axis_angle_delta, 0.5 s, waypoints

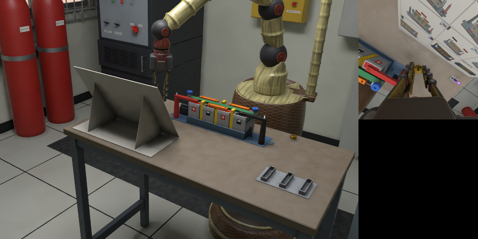R 518 -349 133, 0 -1 -100, 52 -86 1, 22. Base. Camera 1799 413 713, -80 -42 -42, -47 88 2

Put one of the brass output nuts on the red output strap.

position: -4.1 1.5 4.3; rotation: 0.01 0.02 1.00 57.3; gripper: 1.0
base: 0.0 0.0 0.0
